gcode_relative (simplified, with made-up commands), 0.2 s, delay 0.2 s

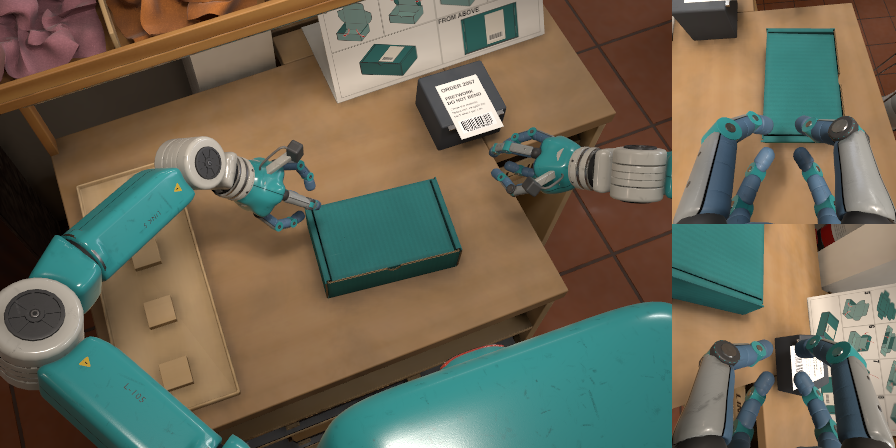R 456 -198 146, 66 50 -56, 71 -66 25, 32, tips 0 -23 123, 22 0 123, 0 22 123, -22 0 123. L 486 115 159, -5 -64 -77, -75 -49 45, 32, tips 0 23 123, 22 0 123, 0 -22 123, -22 0 123. Base. Camera -56 225 1168, 43 -13 -89, -33 -94 -2

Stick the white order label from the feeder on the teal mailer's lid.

T1 G91 G1 X20.8 Y-13.1 Z-3.9 A-4.4 B-7.7 C-2.4 S32.1
T2 G91 G1 X0.0 Y0.0 Z0.0 A0.0 B0.0 C0.0 S32.0
